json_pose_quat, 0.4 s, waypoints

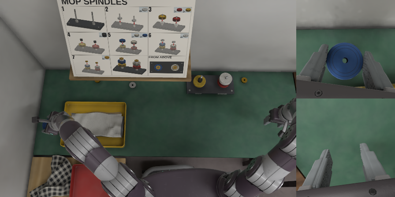R 319 -418 132, -1 0 -100, 26 96 0, 49. L 405 594 66, 17 58 -80, 96 -29 0, 59. Base. Camera 79 144 1287, 32 -2 -95, -8 -100 -1
{"right": {"position": [0.319, -0.418, 0.132], "rotation": [0.004, -0.133, -0.991, 0.000], "gripper": 0.049}, "left": {"position": [0.405, 0.594, 0.066], "rotation": [0.191, -0.762, -0.563, -0.256], "gripper": 0.059}, "base": [0.000, 0.000, 0.000]}

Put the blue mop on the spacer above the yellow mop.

{"right": {"position": [0.318, -0.419, 0.132], "rotation": [0.004, -0.133, -0.991, -0.001]}, "left": {"position": [0.446, 0.452, 0.083], "rotation": [0.146, -0.844, -0.429, -0.286], "gripper": 0.049}}
